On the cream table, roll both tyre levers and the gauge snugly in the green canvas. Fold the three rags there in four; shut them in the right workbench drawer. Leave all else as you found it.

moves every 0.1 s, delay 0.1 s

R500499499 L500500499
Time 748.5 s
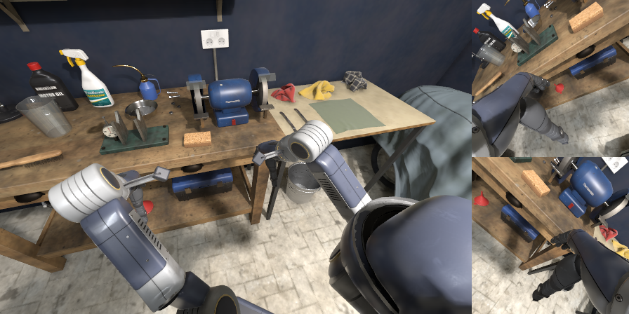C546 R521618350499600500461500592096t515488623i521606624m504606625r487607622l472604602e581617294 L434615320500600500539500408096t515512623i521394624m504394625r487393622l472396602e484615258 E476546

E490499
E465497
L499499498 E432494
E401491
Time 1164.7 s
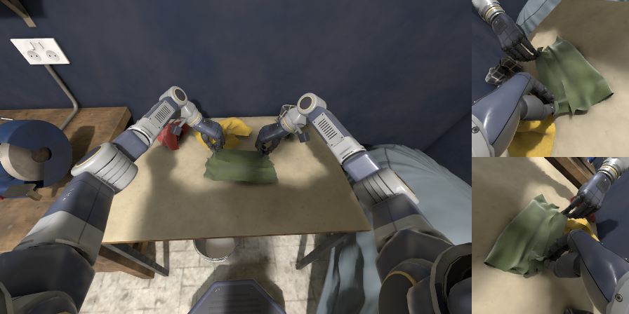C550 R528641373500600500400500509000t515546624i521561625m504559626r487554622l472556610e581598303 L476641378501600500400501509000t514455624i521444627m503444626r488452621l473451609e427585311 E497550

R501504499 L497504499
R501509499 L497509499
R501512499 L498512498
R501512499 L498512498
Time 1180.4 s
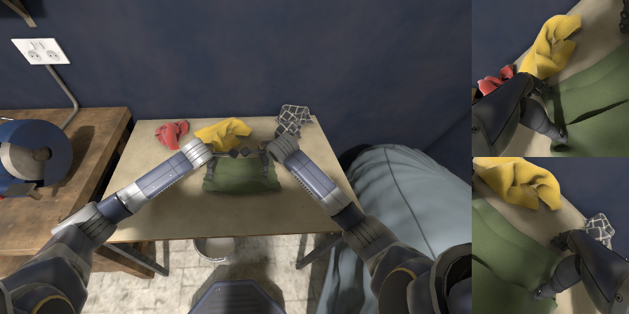C550 R525650368500600502494498600096t515489623i521603625m504604625r488603622l472602604e577620285 L473650365500600503504503400092t515510624i520407628m504399626r487404621l472403606e412611290 E497550

Rm500499500 Lt500491503i500497499
Rt501504501 Lt500495501
Lt500498501i501494498m500499500
Rm500499500
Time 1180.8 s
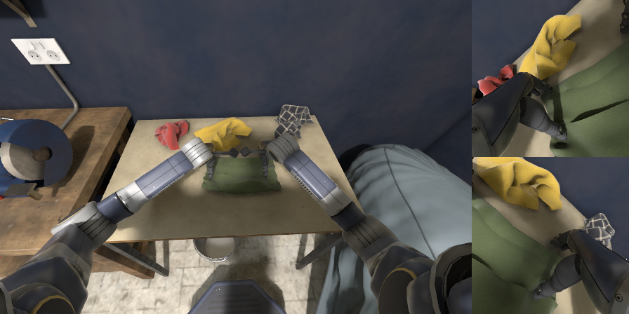C550 R525650368500600502494499600096t515490623i521603625m504604625r488603622l472602604e577620285 L473649365500600502504502400089t515507624i521408628m504400626r487404621l472403606e412611290 E497550

Lt500499501i500493498
R500495500t500505501 L499498500
R500487500 L500490500t500499500m500499500
R500481500t500502500 L500483500
R499479499t500498500 L500480500t500503500i501491498m500498500r500494500l500494497
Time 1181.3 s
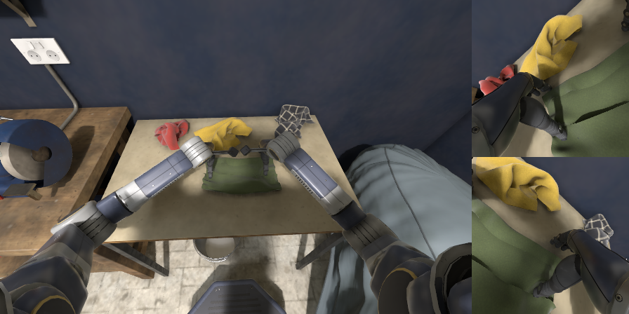C550 R525647368500600502494498600094t515494624i521603625m504603625r488603622l472602604e577619286 L473647365500600502504502400089t515506625i520406627m504399626r487404621l472403606e412610290 E497550

R500485499t500497500 L500485499
R500493500 Lr500494500
Rt500499500 Li500497499
L500500500
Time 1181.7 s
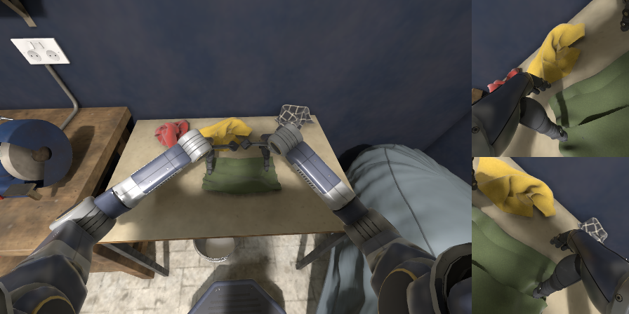C550 R525642369500600502494498600096t515491624i521603625m504603625r488603622l472602604e577618288 L473642365499600503504503400096t515509624i521399626m504397626r487398621l472398603e412609292 E497550

Rt500501500i500499500m500498500 Lt500499500i500498499r500502500l500501500
R500499499500495500500t500510500i500490500m500490500r500491500l500493503 L500499500500504500500t500490500i500506499m500508499r500510500l500507504
R501499500500488500500t500512500i500487500m500487500r500489500l500491504 L500498501500511500500t500487500i500508499m500511499r500513500l500507504
R501499501500484500500i500489500m500487501r500489500 L500498502500516500500t500488500i500508499m500511500r500513500l500504502e489494498
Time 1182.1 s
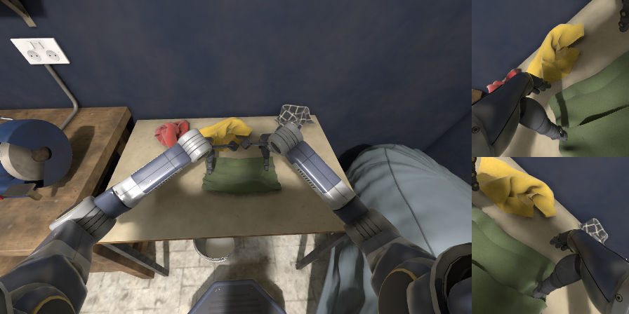C550 R525641369500600502489498599085t515497625i521596626m504597625r488599622l472598605e579617287 L473642366500600503500503400086t515503625i521403626m504401625r487403621l472402605e410608291 E497550

R501499501500483500500t500509499i500488500m500488500r500489500l500493503 L501499502500518500500t500488500i500510499m500512500r500513500l500508503
R501499500500483500500t500512500i500488500m500488500r500488500l500486502e511493501 L500499502500517500500t500487500i500512500m500512500r500512500l500512502
R501499500500483500500t500514500i500488500m500488500r500488500l500484501 L500498502500517500500t500487500i500513500m500512500r500512500l500513501
R501498501500483500500t500512500i500494500m500493500r500488500 L501498502500517500500t500490500i500512500m500512500r500505500l500509500
